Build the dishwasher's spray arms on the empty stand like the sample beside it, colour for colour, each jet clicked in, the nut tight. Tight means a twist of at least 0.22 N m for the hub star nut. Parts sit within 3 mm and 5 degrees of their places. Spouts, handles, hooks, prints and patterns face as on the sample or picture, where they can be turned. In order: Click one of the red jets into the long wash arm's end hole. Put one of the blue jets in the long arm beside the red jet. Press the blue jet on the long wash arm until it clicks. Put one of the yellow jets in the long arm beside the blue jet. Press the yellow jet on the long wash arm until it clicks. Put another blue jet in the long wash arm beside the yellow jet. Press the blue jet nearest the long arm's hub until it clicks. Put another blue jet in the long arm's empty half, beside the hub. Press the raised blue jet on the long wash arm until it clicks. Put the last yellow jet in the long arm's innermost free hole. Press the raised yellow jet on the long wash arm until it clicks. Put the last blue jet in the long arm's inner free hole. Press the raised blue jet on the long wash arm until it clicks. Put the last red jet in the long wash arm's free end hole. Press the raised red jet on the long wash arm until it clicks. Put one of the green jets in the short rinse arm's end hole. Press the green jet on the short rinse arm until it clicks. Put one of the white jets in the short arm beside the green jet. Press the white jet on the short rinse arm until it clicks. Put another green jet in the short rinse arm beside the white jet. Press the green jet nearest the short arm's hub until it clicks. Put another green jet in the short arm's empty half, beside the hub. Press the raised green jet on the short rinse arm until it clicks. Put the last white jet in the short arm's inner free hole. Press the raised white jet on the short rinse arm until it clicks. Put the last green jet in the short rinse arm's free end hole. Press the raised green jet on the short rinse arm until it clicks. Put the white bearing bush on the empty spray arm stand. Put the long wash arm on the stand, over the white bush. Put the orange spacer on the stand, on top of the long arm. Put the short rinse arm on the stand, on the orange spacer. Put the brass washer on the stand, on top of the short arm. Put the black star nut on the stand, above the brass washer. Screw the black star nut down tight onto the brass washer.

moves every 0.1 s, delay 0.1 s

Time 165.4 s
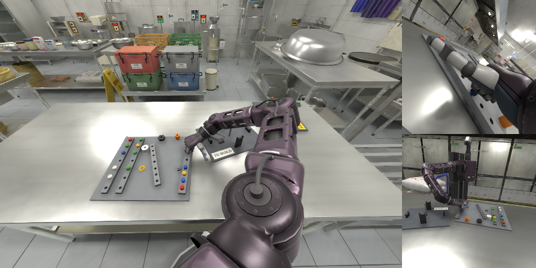C544 R485629346470594485418466453002t603521537i518535553m505535552r492532549l484532545e558560331 E448544

hold
R500511501
R499503500
R498492500
R498479500m500500501
R498471498
R500479497
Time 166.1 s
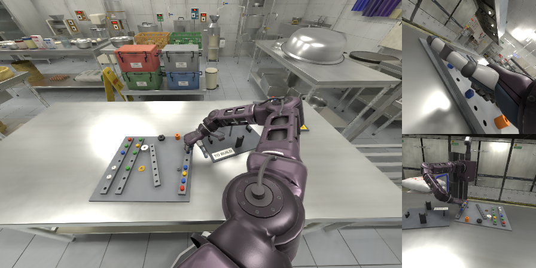C545 R485623345472595484417467454002t603521537i518535553m505535553r492532549l484532545e560559328 E448544

hold
R499499500m500500499
R499500500
R499499499t497493513i499496510m500496512r499502506l499500504
R495494499t483484537i499500534m500508542l498500505
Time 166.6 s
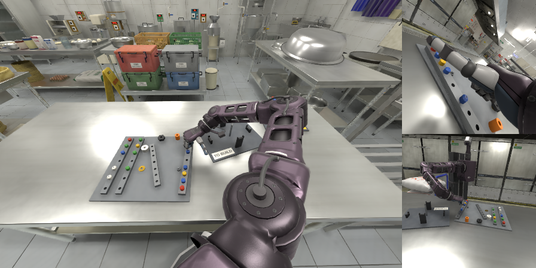C545 R485620345472595484417467454002t603520537i518535553m505535553r492532549l484532545e562557328 E448544

R488489501501501499500t462480552i502523550m501524550
R473492504502502497500t438485551i504528540
R459497507502503495500t424496534
R449501509503504494500
R445502510503504494500t470508504m500502501e455503519
